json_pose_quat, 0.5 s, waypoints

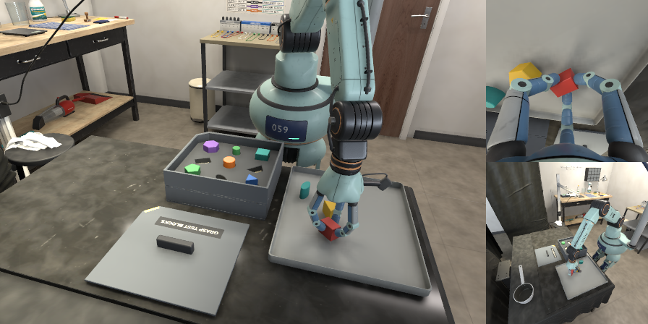R 504 188 797, 1 0 -100, 97 -24 1, 26, tips 0 -22 146, 18 10 146, -18 11 146. Base. Camera 1091 143 1280, -83 -23 -51, -29 96 3
{"arm": {"position": [0.504, 0.188, 0.797], "rotation": [0.001, 0.788, 0.616, 0.004], "gripper": 0.026, "thumb": [0.000, -0.022, 0.146], "index": [0.018, 0.010, 0.146], "middle": [-0.018, 0.011, 0.146]}, "base": [0.000, 0.000, 0.000]}

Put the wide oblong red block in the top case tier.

{"arm": {"position": [0.500, 0.175, 0.826], "gripper": 0.011, "thumb": [0.000, -0.014, 0.143], "index": [0.007, 0.005, 0.141], "middle": [-0.009, 0.004, 0.141]}}
